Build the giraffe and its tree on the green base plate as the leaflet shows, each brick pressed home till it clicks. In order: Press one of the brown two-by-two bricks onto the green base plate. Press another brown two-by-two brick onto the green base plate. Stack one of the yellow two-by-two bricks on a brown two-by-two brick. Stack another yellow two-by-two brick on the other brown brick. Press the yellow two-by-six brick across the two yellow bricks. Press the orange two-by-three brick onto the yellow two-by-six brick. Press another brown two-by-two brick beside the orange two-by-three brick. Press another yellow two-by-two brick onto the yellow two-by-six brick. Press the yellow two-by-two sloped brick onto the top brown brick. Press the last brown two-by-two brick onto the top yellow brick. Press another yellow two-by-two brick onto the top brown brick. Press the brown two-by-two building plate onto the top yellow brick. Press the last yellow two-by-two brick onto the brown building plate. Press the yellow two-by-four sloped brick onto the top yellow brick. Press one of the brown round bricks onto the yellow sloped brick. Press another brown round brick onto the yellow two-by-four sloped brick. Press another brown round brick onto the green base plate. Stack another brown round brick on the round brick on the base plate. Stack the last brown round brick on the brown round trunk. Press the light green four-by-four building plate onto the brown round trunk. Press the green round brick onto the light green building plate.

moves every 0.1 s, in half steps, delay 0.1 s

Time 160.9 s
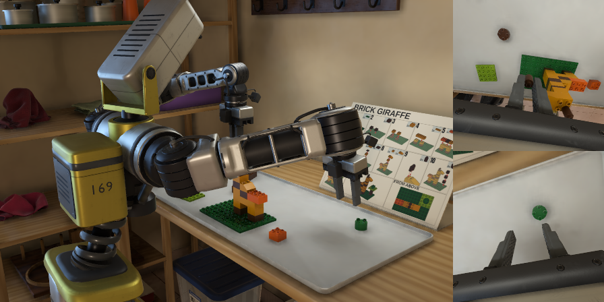C516 R579624540518598512555500416046e550558465 L505595582500600500554501416014e452555625

R523532493501502496500 L521478420498492500500
R508518499 L515494445498492498500
L508508469500494498500
R500500500 L502510488
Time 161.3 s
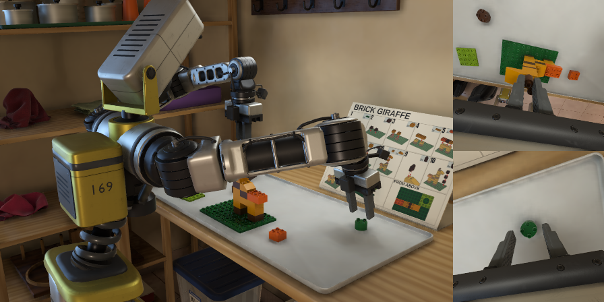C516 R583629539520597513554500416046e550560465 L509593567500600500559500419014e460552618

L501504496
hold
hold
L498502498
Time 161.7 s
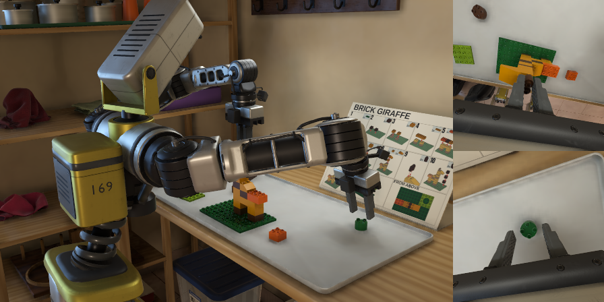C516 R584629538520597513554500416046e550560464 L509593566500600500559500419014e461552618

L495502497
L498504498
L500504500
L500506500
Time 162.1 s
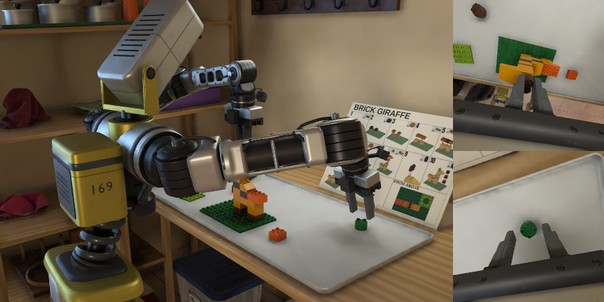C516 R584629538520597513554500416046e550560464 L509594566500600500559500419014e461552618

L500508500
L500512500
L500516500
L500518500498500502500
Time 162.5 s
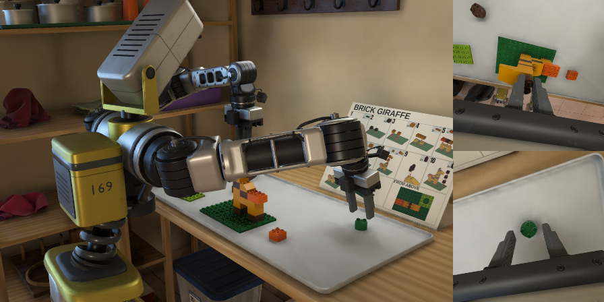C516 R583629538520597513554500416046e550560464 L509594566501600500559500419014e461552618

hold
hold
L498506500
L498496500
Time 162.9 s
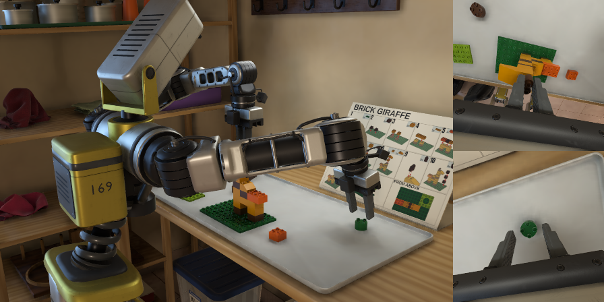C516 R583630538520597513554500416046e550560464 L509594566500600500559500419014e461552618

hold
L498496500502500500500
hold
L500502500
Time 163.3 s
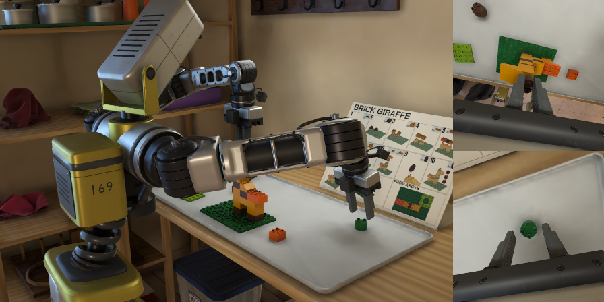C516 R584629538520597513554500416046e550560464 L508594566500600501559501419014e461552618

L500506500
L500508500
L500510500
L500514500e500500500
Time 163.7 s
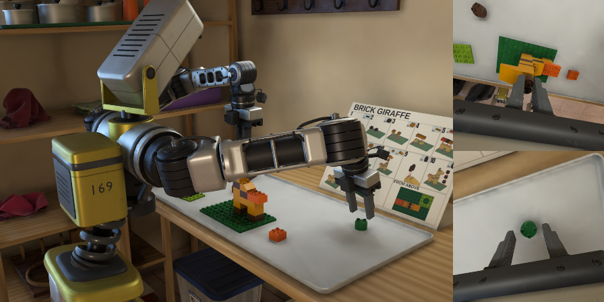C516 R583629538520597513554500416046e550560464 L508594566500600501559500419014e461552618

hold
L500516500
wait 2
L500506500
L500496500
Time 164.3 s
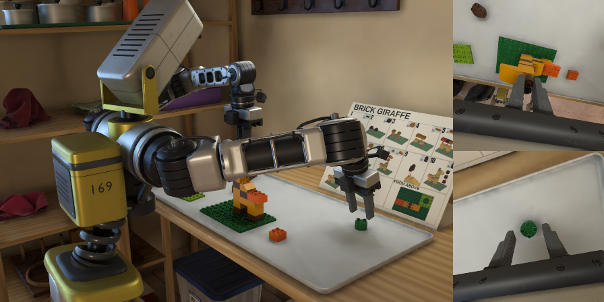C516 R583629538520597513554500416046e550560464 L508594566500600501559500419014e460551618

L500494500
L500496500498500502500
hold
L502504500
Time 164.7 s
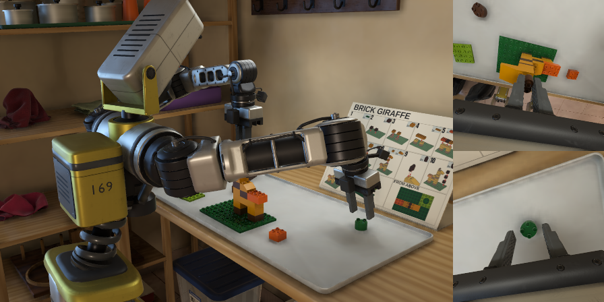C516 R584629538520597513554500416046e550560464 L509593566499600500559501419014e461551618

L500506500
L500508500
L500510500
L500512500
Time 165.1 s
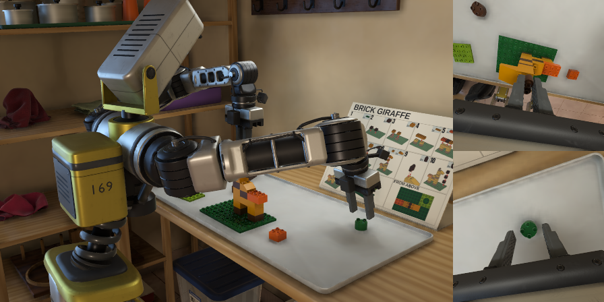C516 R584629538520597513554500416046e550560464 L509595566499600500559500419014e461552618

L500510500
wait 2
L500504500
L500502500500500500512
hold
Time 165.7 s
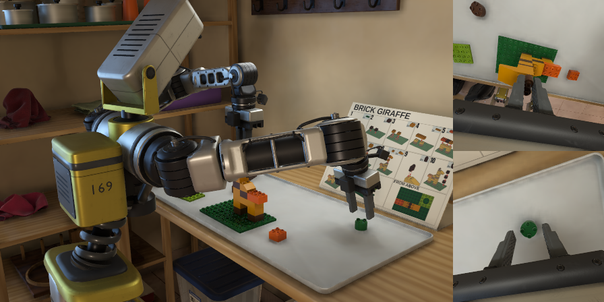C516 R583629538520597513554500416046e550560464 L509595566499600500559501419014e461552618

hold
hold
L500496500
L507484505
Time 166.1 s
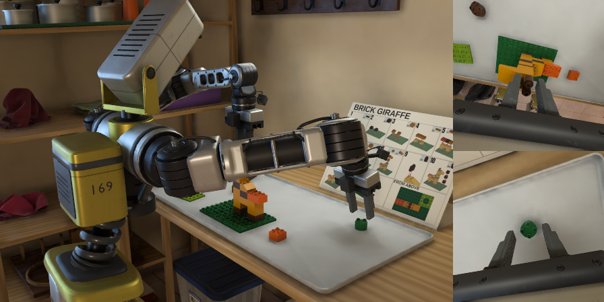C516 R584629538520597513554500416046e550560464 L509595566499600500559501419026e461552618

L516476514500502498500
L526494541503508495500
L530522570507512491505
L522542584507516489500
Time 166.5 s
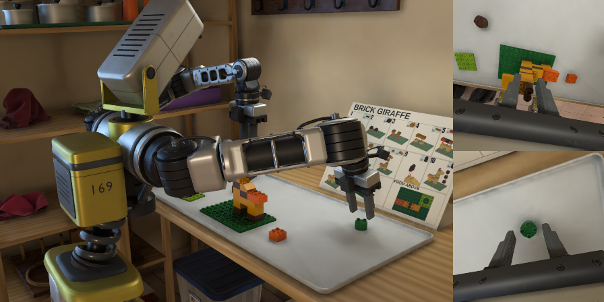C516 R584629538520597513554500416046e550560464 L514596577504600503554500416031e459553620

L509548581506518487505
L501552579508516487500
L495554577508516487505
L486556575506516487500
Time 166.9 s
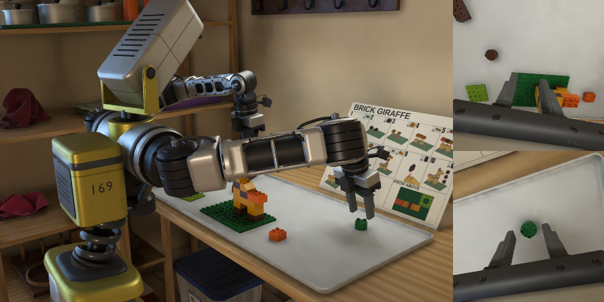C516 R584629538520597513554500416046e550560464 L514607594514599507542500409041e448561628

L480558572506516487505
L475560568506516487500
L470560563504516487500
L465556549504516485500
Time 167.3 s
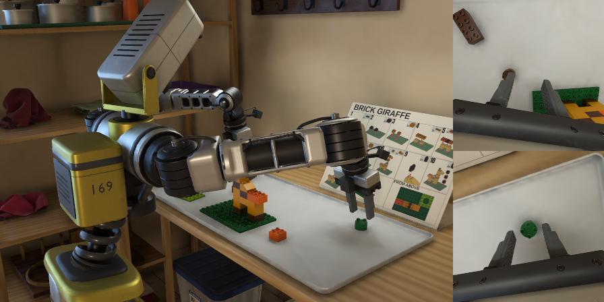C516 R584629538520597513554500416046e550560464 L510619607523597508532500405046e432569635

L463550536504516485500
L472542518505514489500e445514508
L485534506503510492500
L494518501501506496500
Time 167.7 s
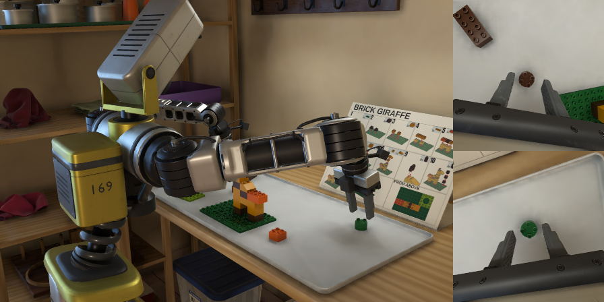C516 R584629538520597513554500416046e550560464 L503629612533594507521500402046e419573636

L498506500
hold
hold
L500516500500498500500
L500530500500496500500
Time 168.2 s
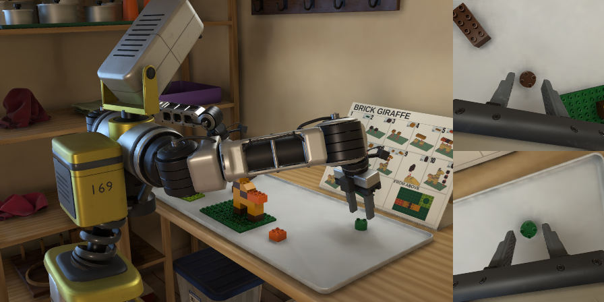C516 R584629538520597513554500416046e550560464 L504629612533594507521500402046e419574636

L500530500
L500522500500498500500
L500516500
L500510500500500500460
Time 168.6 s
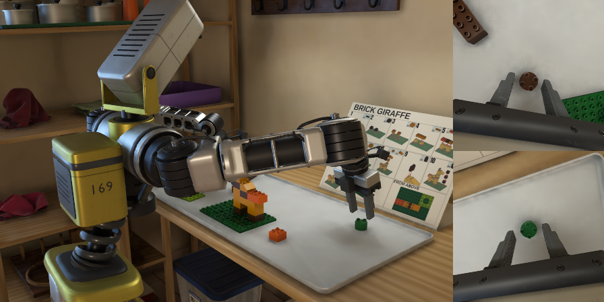C516 R584629538520597513554500416046e550560464 L503635612533594508523500403046e420576636

L500506500500500498460
L500504500500500498460
L500502500500500500490
L500502500500500502490
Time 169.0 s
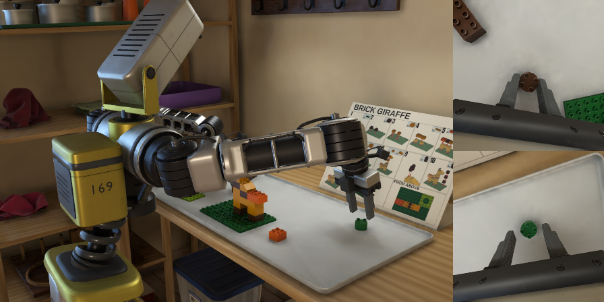C516 R583629538520597513554500416046e550560465 L503636612534594508523500403030e419576636

L500502500500500500490
L500500500500500500500
hold
hold
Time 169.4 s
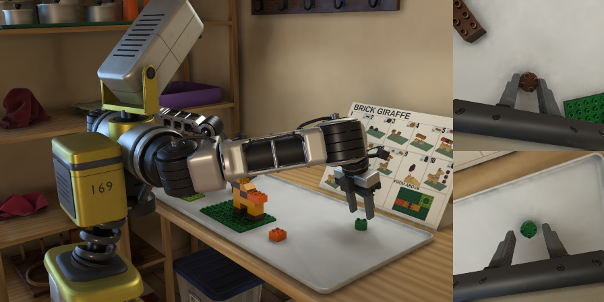C516 R584629538520597513554500416046e550560464 L503636612533594508523500403030e419576636

L488484502
L471468498
L447466479
L429476453
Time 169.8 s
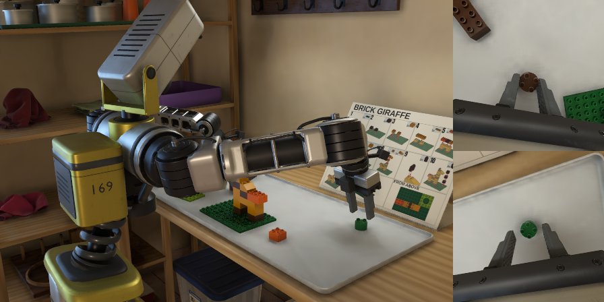C516 R584629538520597513554500416046e550560464 L499632612533594508523500403030e413575636

L443484425
L468490403500496500500
L489496394500472502500
L497500395498446500500
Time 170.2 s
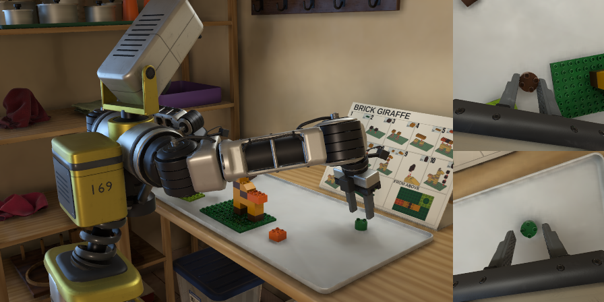C516 R584629538520597513554500416046e550560464 L488629594533594510527500404030e420575636

L498502403498434500500
L496506418500434500500e648512459
Re498492500 L494516444500444500500
L494522469500456500500e564514469
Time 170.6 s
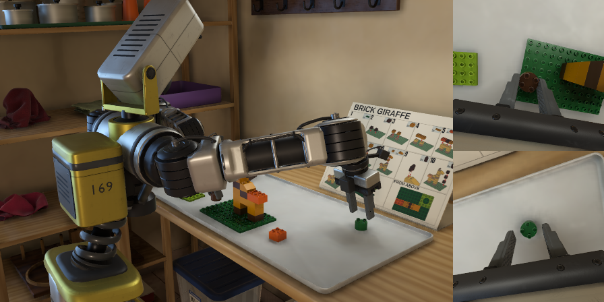C516 R584630538520597513554500416046e550560465 L488630575525594523567500426030e449578628

L496516486498476500500e530504482
L499506496
hold
L500500500500500500500
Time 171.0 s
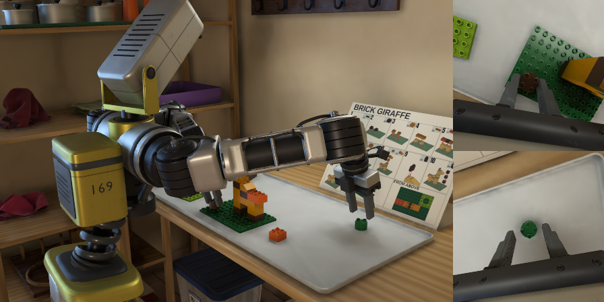C516 R584629539520597513554500416046e550559465 L487633572521594526578500437030e453579626

hold
R500500500
L500504502500498500500
L498506502500496498500
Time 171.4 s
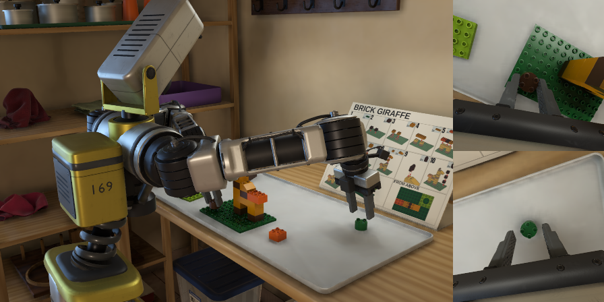C516 R584629538520597513554500416046e550559465 L487633572521594527578500437030e453579626

L498508500
L500510500
L500514500
L500518500
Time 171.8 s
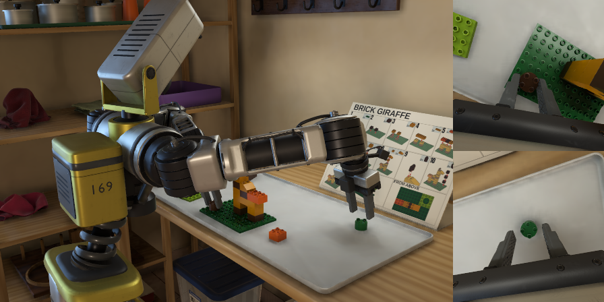C516 R583629538520597513554500416046e550559465 L487634572522594527579499438030e453580626

L500518500
hold
hold
L500508500
L500504500498500502512
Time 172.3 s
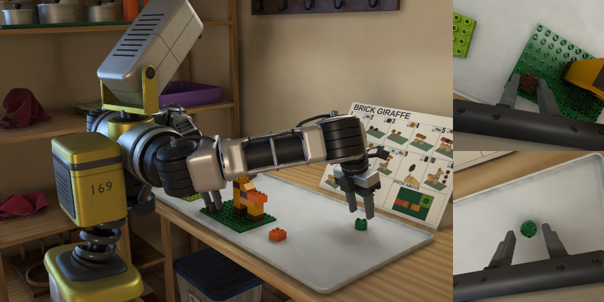C516 R583629538520597513554500416046e550559465 L487635572522594528579500438030e453581626

L500502500
L500502500500500500500
hold
L498496498
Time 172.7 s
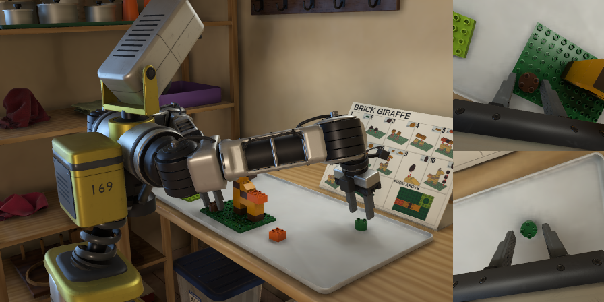C516 R583629539520597513554500416046e550559465 L487635572521594527579500438042e453581626

L490484497e502474502
L481472493500498500500e508450501
L480472487498490500500e517452492
L484480488498482502500e517462492
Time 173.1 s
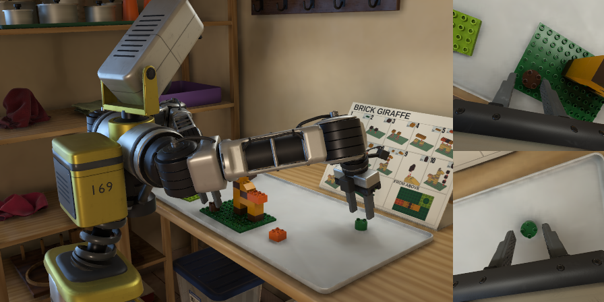C516 R583629539520597513554500416046e550559465 L484631571521594528580500440042e455573625

L488488512498478502500e493476505
L488490542496478503500e453486525
L480488588496476503500
L471490623496476503503
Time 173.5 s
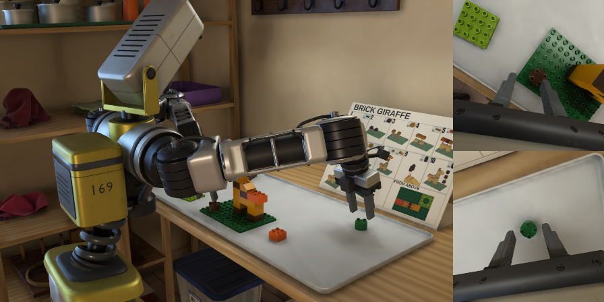C516 R584629538520597513554500416046e550559465 L480628580514595529590500456042e444569631

L453494638496478501500
L436494636498478500500
L426494618498478502500
L421496596498478502500
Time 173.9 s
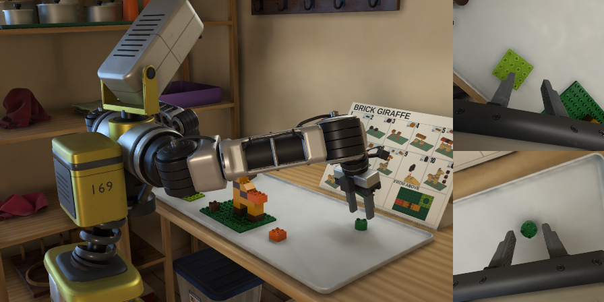C516 R583629539520597513554500416046e550559465 L470627606509596528595500470045e404571635

L423498573498476500500
L429498558498476500500
L448500562498478502500
L466502573498478502500
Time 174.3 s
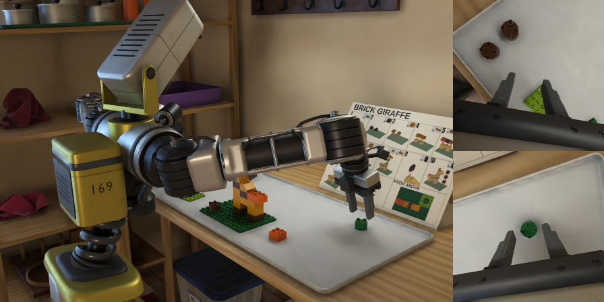C516 R583629538520597513554500416046e550559465 L454626622504596526599499487045e382572628

L477502580498476500500
L480504575498476500500
L485514555498480500500
L492520529498486500500
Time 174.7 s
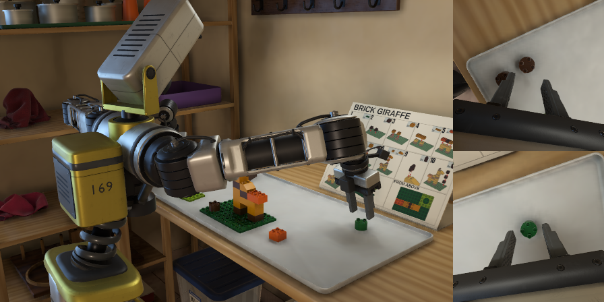C516 R583629539520597513554500416046e550559465 L449628639499597524600500505045e378573626

L496514513
L498504502502498500500
hold
hold
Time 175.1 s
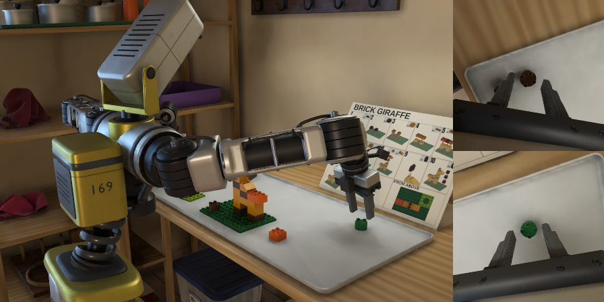C516 R584629538520597513554500416046e550559465 L448629641498597524600500509045e377573625

L502502500500516500500
L502502500500530500500
L500502500500534500500
L500502500500536500500
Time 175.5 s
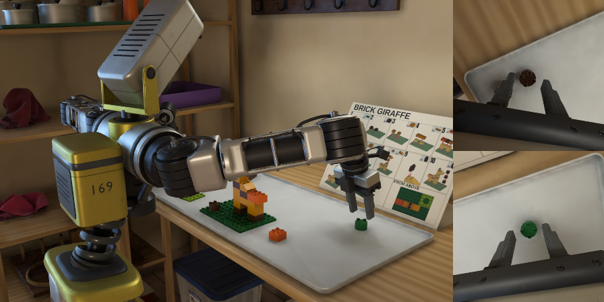C516 R584629539520597513554500416046e550559465 L449630641502597524600500491045e375573624

L500502500500536500500
L500500500500536500500
Re500498500 L500500500500536500500e486508490
L500502500500534500500
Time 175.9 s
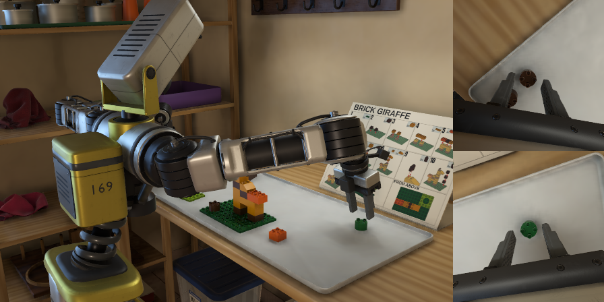C516 R583629538520597513554500416046e550559465 L449630641508597523594500467045e372573622

L500502500500534500500
L500504498500534500500
L500512500500526500500
L500522500500514500500
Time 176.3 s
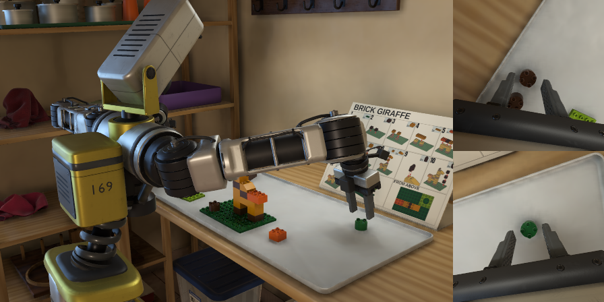C516 R583629539520597513554500416046e550559465 L449631640514597520583500444045e370574620

L498524500500506500500
L498522500
L500516500
L502510500500500500460
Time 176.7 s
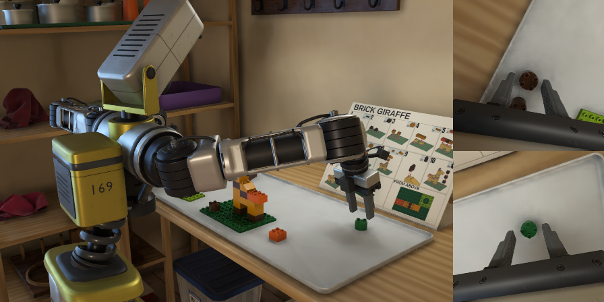C516 R583629539520597513554500416046e550559465 L448636641514597520580500441045e370574620

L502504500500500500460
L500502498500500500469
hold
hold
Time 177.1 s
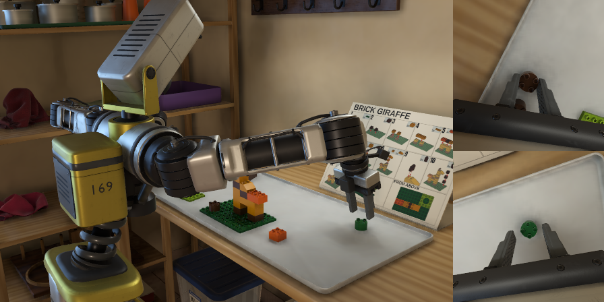C516 R584629539520597513554500416046e550559465 L449637640515597520580500441030e370574620

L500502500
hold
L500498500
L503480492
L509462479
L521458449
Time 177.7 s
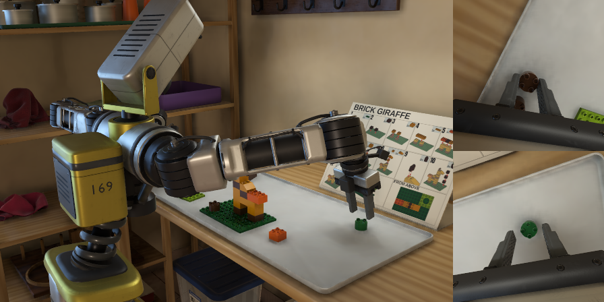C516 R583629539520597513554500416046e550559465 L449632638515597520580500441031e370574620

L533462421
L540468412
L545472415498502500500
L556476423
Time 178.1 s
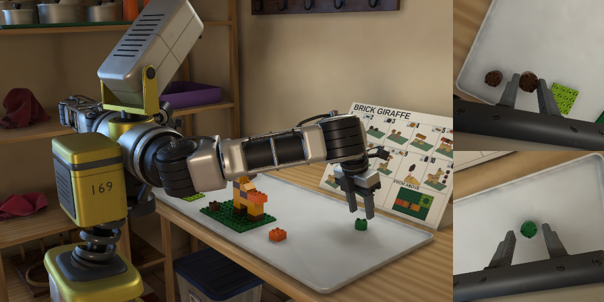C516 R583629539520597513554500416046e550559465 L459624618514597520580500440030e380572627

L569480428e610480547
L573484419500502500500
L571484405
L563488390
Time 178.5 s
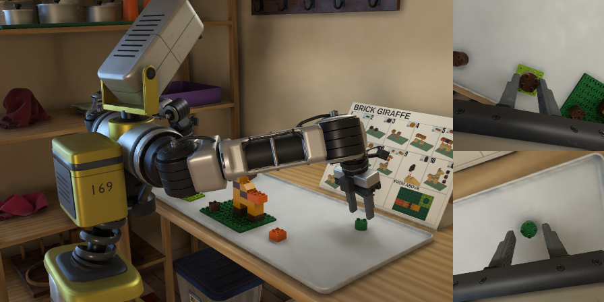C516 R583629539520597513554500416046e550559465 L474620599514597520579501439030e408568636

L554492381498502500500e665474495
L538498384e651474479
L526506397498502498500
L524518430
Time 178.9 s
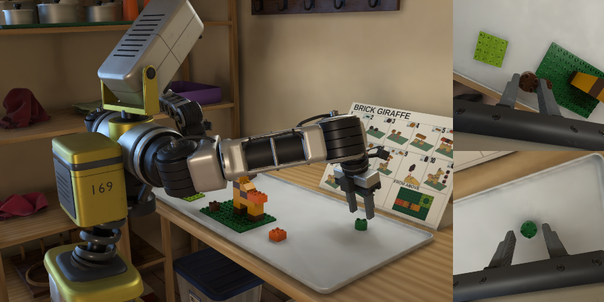C516 R584630538520597513554500416046e550559465 L481620577515597520579500438030e441563631

L529528462498502500500
L526534484
L520534497
L510520501
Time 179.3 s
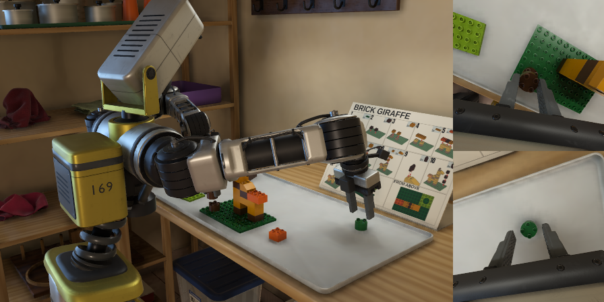C516 R584629539520597513554500416046e550559465 L486627572515597519578500438030e450567628

L502506502
hold
hold
L500502500502500498500
